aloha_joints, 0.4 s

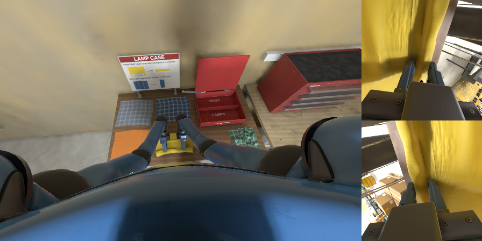R joints -22 18 49 16 -108 -68, 324 -52 27, -68 0 -73, 73 0 -68, 28. L joints -18 16 53 13 -110 -72, 323 87 27, -68 0 -73, -73 0 68, 28. Torso joints 834. Base. Head -6 63. Camera 92 -6 920, 45 -5 -89, -10 -99 0
[-0.316, 0.273, 0.927, 0.226, -1.921, -1.257, 0.30, -0.391, 0.318, 0.864, 0.277, -1.882, -1.191, 0.30, 0.834, 0.000, 0.000, 0.000, -0.102, 1.098]

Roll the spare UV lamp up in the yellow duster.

[-0.318, 0.227, 1.062, 0.210, -1.925, -1.246, 0.45, -0.395, 0.273, 0.996, 0.251, -1.889, -1.172, 0.45, 0.834, 0.000, 0.000, 0.000, -0.102, 1.098]
